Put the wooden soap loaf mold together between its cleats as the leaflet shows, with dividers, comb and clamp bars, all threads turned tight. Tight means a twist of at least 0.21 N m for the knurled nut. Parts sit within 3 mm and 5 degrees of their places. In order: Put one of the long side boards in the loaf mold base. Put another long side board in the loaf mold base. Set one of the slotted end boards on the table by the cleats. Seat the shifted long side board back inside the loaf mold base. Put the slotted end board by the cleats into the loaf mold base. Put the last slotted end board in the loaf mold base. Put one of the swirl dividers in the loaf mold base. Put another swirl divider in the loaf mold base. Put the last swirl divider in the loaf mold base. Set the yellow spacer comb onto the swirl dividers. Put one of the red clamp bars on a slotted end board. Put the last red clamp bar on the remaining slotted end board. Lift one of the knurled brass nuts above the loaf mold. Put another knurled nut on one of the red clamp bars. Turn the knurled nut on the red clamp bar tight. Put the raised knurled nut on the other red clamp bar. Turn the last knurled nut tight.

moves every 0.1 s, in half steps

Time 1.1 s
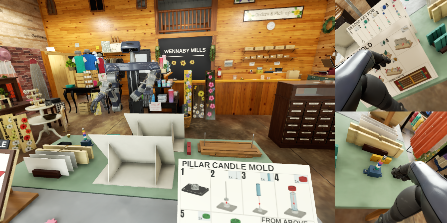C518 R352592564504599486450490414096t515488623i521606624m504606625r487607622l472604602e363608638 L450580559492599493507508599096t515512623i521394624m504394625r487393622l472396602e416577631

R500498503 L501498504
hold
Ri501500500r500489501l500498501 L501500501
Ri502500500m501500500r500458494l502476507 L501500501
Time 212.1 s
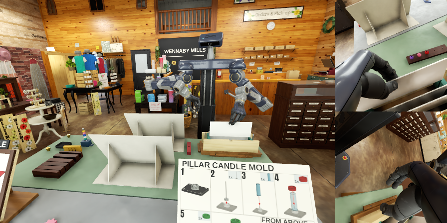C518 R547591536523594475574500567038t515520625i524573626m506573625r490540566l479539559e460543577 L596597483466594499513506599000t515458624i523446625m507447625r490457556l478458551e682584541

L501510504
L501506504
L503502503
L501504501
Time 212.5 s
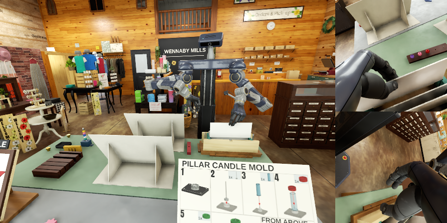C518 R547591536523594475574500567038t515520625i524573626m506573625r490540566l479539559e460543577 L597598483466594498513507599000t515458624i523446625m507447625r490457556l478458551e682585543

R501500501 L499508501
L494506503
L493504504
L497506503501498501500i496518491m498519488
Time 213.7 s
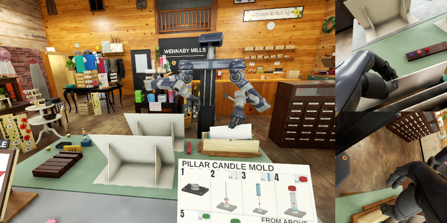C518 R547591535523594475574500567038t515520625i524573626m506573625r490540566l479539559e460543576 L596603483465594499512506599000t516458624i523447625m506447625r490457556l478458551e681588546

L501492501t504464479i497517491
L501488501
L500482503
L500480503m498519488e506488483
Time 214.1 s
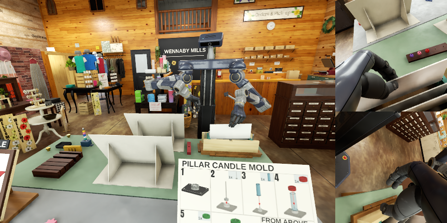C518 R547591535523594475574500567038t515520625i524573626m506573625r490540566l479539559e460543576 L596600483465593499512506599000t516458624i522447625m507447625r490457556l478458551e681587545

L500480503e506488483
L501484501
L501492501
Lt503464479m499518489
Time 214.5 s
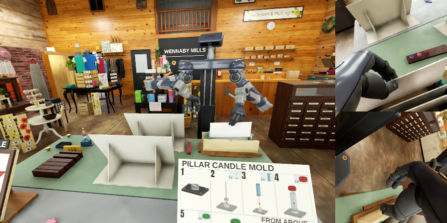C518 R547591535523594475574500567038t515520625i524573626m506573625r490540566l479539559e460543576 L596598483465593499512506599000t516458624i522446625m506447625r490457556l478458551e682585543

hold
hold
L503500503497504503500
L503502503496506504500
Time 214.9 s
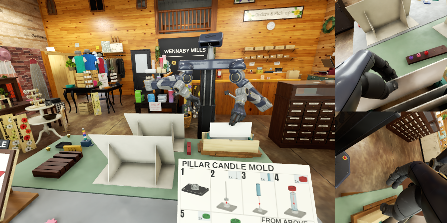C518 R547591535523594475574500567038t515520625i524573626m506573625r490540566l479539559e460543576 L596598483464593498513507599000t515458624i522446625m506447625r490457556l478458551e682585544

hold
L503500503
hold
L501502501
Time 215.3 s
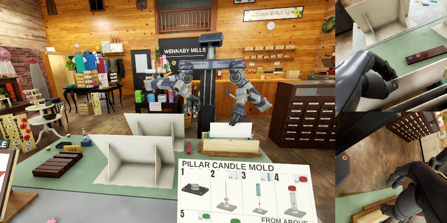C518 R547591536523594475574500567038t515520625i524573626m506573625r490540566l479539559e460543576 L597598483463593498514508599000t515458624i522446625m506447625r490457556l478458551e683586545

L500506503
L500506503
L497504503
L494502503
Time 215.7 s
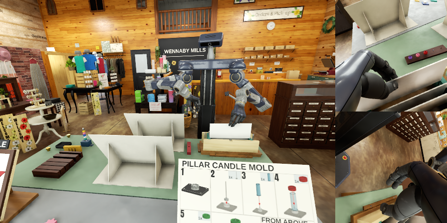C518 R547591536523594475574500567038t515520625i524573626m506573625r490540566l479539559e460543576 L596600483463593498514508599000t515458624i522446625m506447625r490457556l478458551e683587546

L497506503499502501500
L503510503498500504500
L507512502501500504500
L507512502t502464480
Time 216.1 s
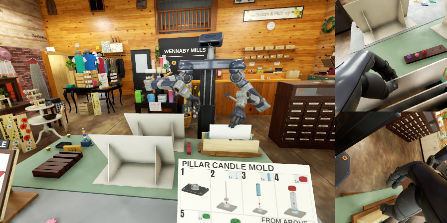C518 R547591536523594475574500567038t515520625i524573626m506573625r490540566l479539559e460543576 L596602483461592498515508599000t515458624i522446625m506447625r490457556l478458551e683588549

hold
hold
hold
L501508501
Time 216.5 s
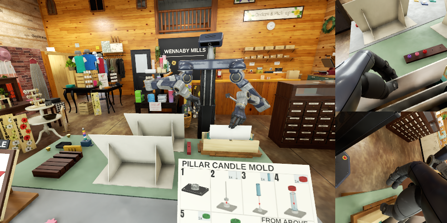C518 R547591535523594475574500567038t515520625i524573626m506573625r490540566l479539559e460543576 L597603483461592498515508599000t515458624i522446625m506447625r490457556l478458551e683588550

L501516501
L501526501
L501532501
L503536503
